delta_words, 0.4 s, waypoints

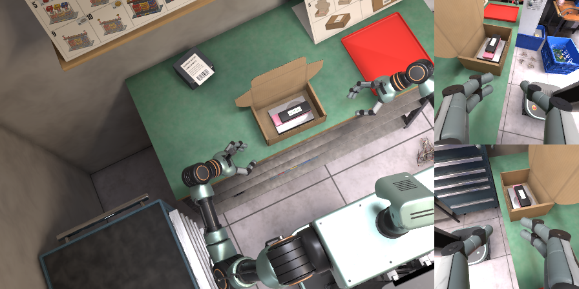R 272 1596 592, -74 64 -18, -23 0 97, 46, tips 0 -32 146, 12 31 147, -12 31 147. L -102 1594 422, 64 64 42, 55 0 -83, 46, tips 0 32 145, 12 -30 147, -12 -31 147. Base. Camera 2571, -12 95 28, 99 13 0

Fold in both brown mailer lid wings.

R left 11 up 1 away 24 tipaway 1 close 8t500506500i500493500m500494500 L left 10 up 1 away 26 tipaway 1 close 7t500494500i500506500m500506500 B500500500
